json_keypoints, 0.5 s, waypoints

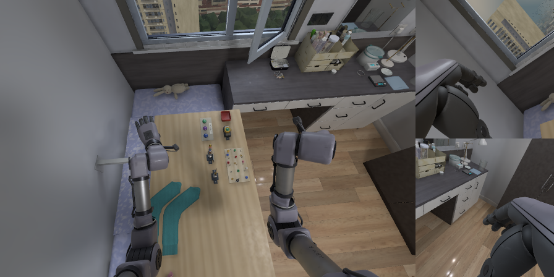R 416 -390 1272, 29 -1 -96, 15 -99 5, 96, tips 15 -12 123, 26 105 124, 5 106 125, -16 106 122, -40 102 103. L 607 210 1146, 52 24 -82, -80 -21 -57, 96, tips 15 12 123, 26 -105 124, 5 -106 125, -16 -106 122, -40 -102 103. Base. Camera 221 -7 1801, 43 -5 -90, -12 -99 0
{"right": {"points": [381.7, -389.2, 1387.0, 407.6, -333.1, 1268.9, 424.6, -447.7, 1275.3], "thumb": [15.0, -12.0, 123.1], "index": [25.9, 105.4, 124.4], "middle": [5.0, 106.3, 125.3], "ring": [-16.1, 106.2, 121.7], "little": [-39.7, 102.0, 103.2]}, "left": {"points": [544.7, 181.0, 1244.7, 560.9, 197.3, 1113.4, 653.3, 222.1, 1179.2], "thumb": [15.0, 12.0, 123.1], "index": [25.9, -105.4, 124.4], "middle": [5.0, -106.2, 125.3], "ring": [-16.1, -106.3, 121.7], "little": [-39.7, -102.0, 103.2]}, "base": [0.0, 0.0, 0.000]}

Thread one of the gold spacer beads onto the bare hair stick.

{"right": {"points": [381.2, -389.6, 1387.1, 407.1, -333.6, 1268.9, 424.1, -448.2, 1275.3]}, "left": {"points": [544.2, 180.5, 1243.9, 560.4, 196.8, 1112.6, 652.7, 221.6, 1178.4]}, "base": [-43.4, -57.4, 0.160]}
